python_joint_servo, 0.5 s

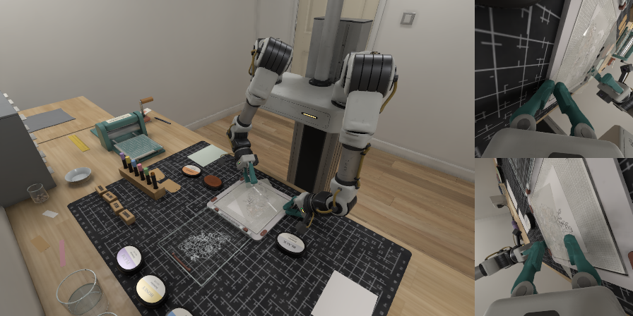R joints -44 74 -22 124 -31 -80 -87, 362 13 53, 40 72 -57, -14 -57 -81, 32. L joints 21 71 -3 106 -111 -52 -88, 353 168 23, 3 -75 -66, 2 -66 75, 0. Torso joints 740. Camera 887 446 618, -60 -57 -56, -69 72 0
right.servo_j([-0.767, 1.289, -0.386, 2.167, -0.544, -1.394, -1.515])
right.gripper.move(0.032)
left.servo_j([0.371, 1.243, -0.057, 1.851, -1.945, -0.913, -1.541])
left.gripper.move(0.000)
torso.move(0.740)

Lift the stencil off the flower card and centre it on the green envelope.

right.servo_j([-0.767, 1.290, -0.387, 2.166, -0.546, -1.391, -1.513])
right.gripper.move(0.000)
left.servo_j([0.370, 1.252, -0.056, 1.843, -1.942, -0.906, -1.543])
